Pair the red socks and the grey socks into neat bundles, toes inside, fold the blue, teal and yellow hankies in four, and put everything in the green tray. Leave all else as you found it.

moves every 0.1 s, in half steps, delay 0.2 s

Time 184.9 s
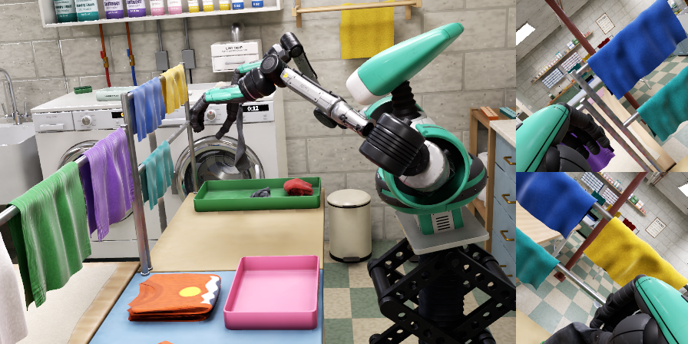C517 R477576703466594501406466503000t515543625i521555625m504552626r487547622l473550610e551601750 L462575592459591512587542475033t515477624i521430625m504429626r488429622l473426609e554572519

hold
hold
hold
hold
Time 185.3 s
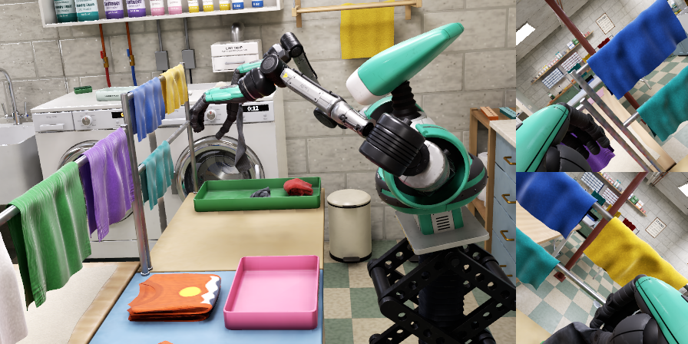C517 R477576703466594501406466503000t515543625i521555625m504552626r487547622l473550610e551601750 L462575592459591512587542475033t515477624i521430625m504429626r488429622l473426609e554572519

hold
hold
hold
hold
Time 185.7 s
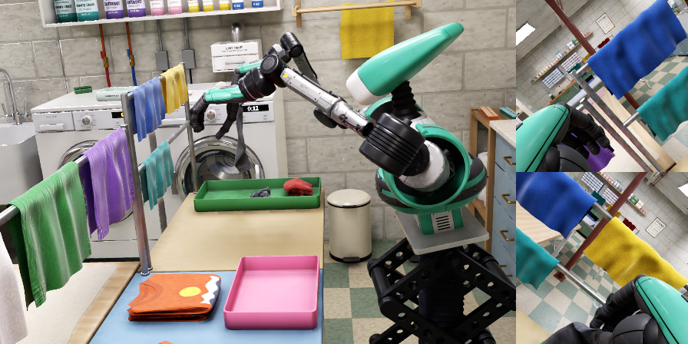C517 R477576703466594501406466503000t515543625i521555625m504552626r487547622l473550610e551601750 L462575592459591512587542475033t515477624i521430625m504429626r488429622l473426609e554572519

R490500488
R480502472
R472504461
R469506458
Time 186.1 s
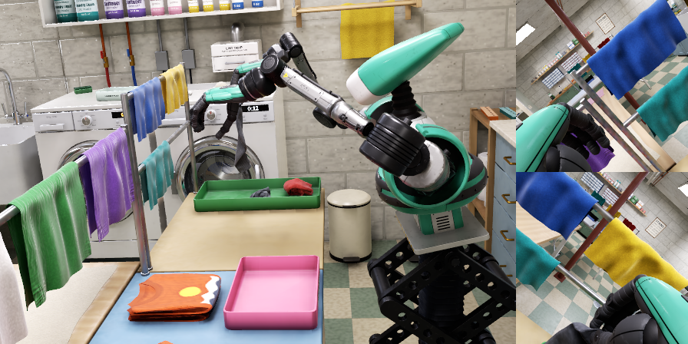C517 R476576701466594501406466503000t515543625i521555625m504552626r487547622l473550610e549600748 L462575593459591512587542475033t515477624i521430625m504429626r488429622l473426609e554572519

R468508457e471490477
R468508457e469494474
R468508457e466498471
R465514454e468498469
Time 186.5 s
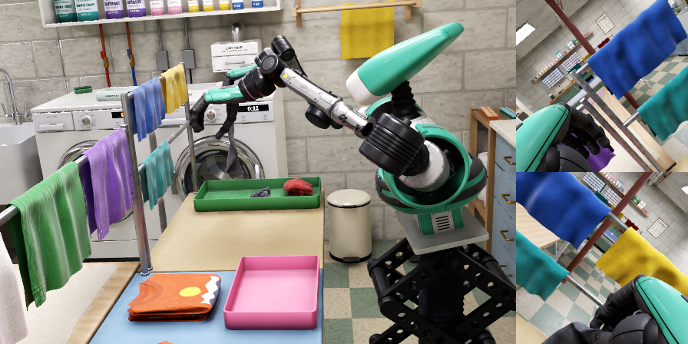C517 R469578692466594501406466503000t515543625i522555625m504552626r487547622l473550610e542599743 L462575592459591512587542475033t515477624i521430625m504429626r488429622l473426609e554572519

R462514453
R461514452
R461518452
R460520450
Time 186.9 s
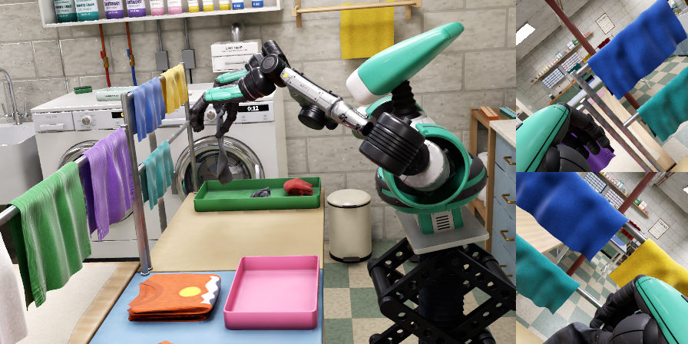C517 R460581681466594501406466503000t515543625i521555625m504552626r487547622l473550610e535599736 L462575592459591512587542475033t515477624i521430625m504429626r488429622l473426609e554572519

R456524448
R453528445
R451532445
R452534446
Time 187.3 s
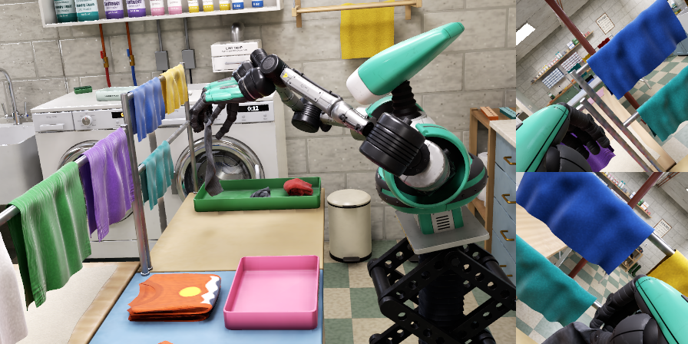C517 R451586670466594502406466503000t515543625i522555625m504552626r487547622l473550610e529599728 L462575592459591512587542475033t515477624i521430625m504429626r488429622l473426609e554572519

R461538454
R474540464
R488540479
R498540488e502516506
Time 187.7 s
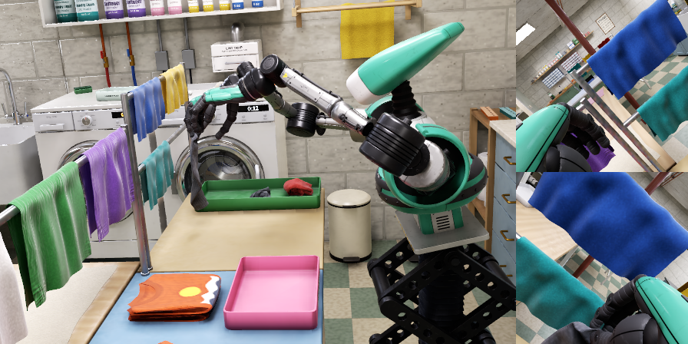C517 R444593662466594502406466503000t515543625i522555625m504552626r487547622l473550610e524602720 L462575592459591512587542475033t515477624i521430625m504429626r488429622l473426609e554572519

R508542494
R512542496
R517544496
R523546497
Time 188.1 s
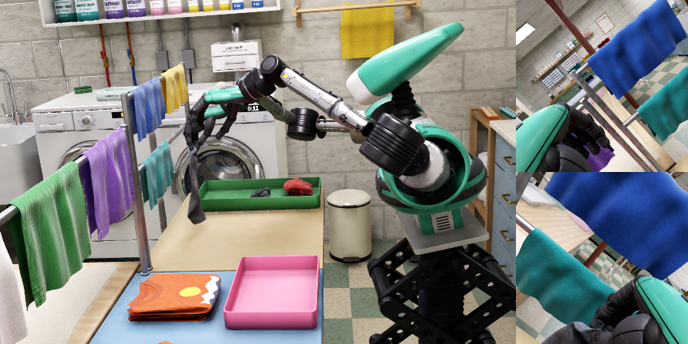C517 R444602660466594502406466503000t515543625i521555625m504552626r487547622l473550610e525606722 L462575592459591512587542475033t515477624i521430625m504429626r488429622l473426609e554572519

R534546498
R544546501499500498500
R551548500
R553548499
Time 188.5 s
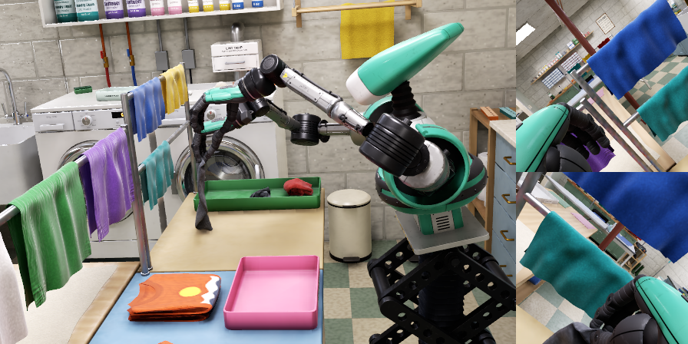C517 R452613659466594501406466504000t515543625i521555625m504552626r487547622l473550610e528612726 L462575592459591512587542475033t515477624i521430625m504429626r488429622l473426609e554572519

R552548497e520518525
R550550498500498497500
R550550498501496494500
R550548498501496492500
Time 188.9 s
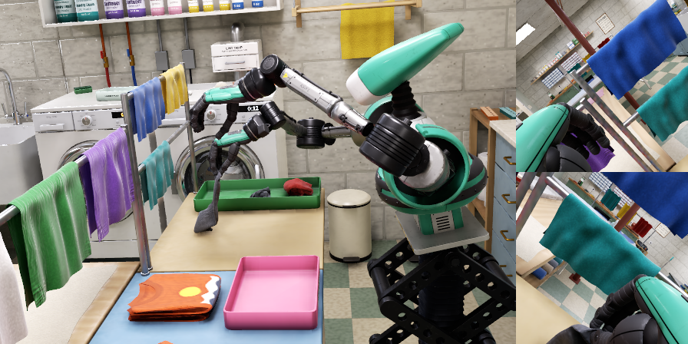C517 R461622659466594501406466503000t515543625i521555625m504552626r487547622l473550610e532616732 L462575592459591512587542475033t515477624i521430625m504429626r488429622l473426609e554573519

R550548498500496490500
R549548497500496490500
R547546498501494492500
R547544498501494492500
